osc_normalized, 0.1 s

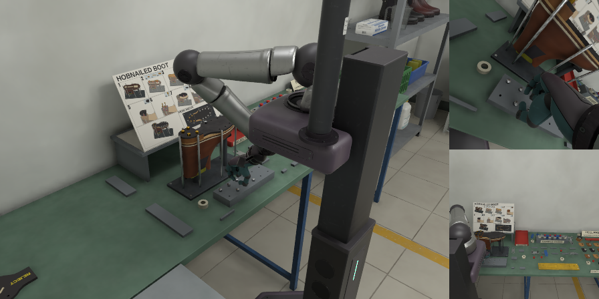R 323 -4 62, 4 0 -100, 100 -1 4, 8, tips 18 30 107, 18 64 107, 7 43 74, -10 41 66, -21 39 60. Base. Camera -424 847 846, 60 -63 -49, -73 -69 0

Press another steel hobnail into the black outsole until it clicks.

[0.000, -0.001, -0.005, 0.000, 0.000, 0.000, 0.83, 0.000, 0.000, 0.000, 0.000, 0.000, 0.000, 0.000, 0.000, 0.000, 0.000, 0.000, 0.000, 0.000, 0.000, 0.000, 0.000, 0.000, 0.000]
